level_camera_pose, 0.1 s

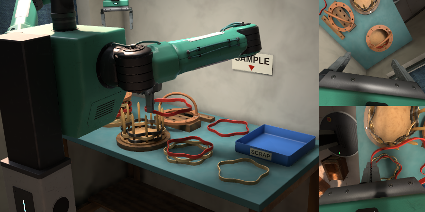R -58 558 1606, 0 100 0, 49 0 87, 2. L -199 303 2011, 0 100 0, -100 0 0, 110. Base. Camera 746, -1 32 95, 100 4 0
R486639651500600500549500587002 L450576753500600500400500500110 B500500500

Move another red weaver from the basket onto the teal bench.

R494646645501600500557500582000
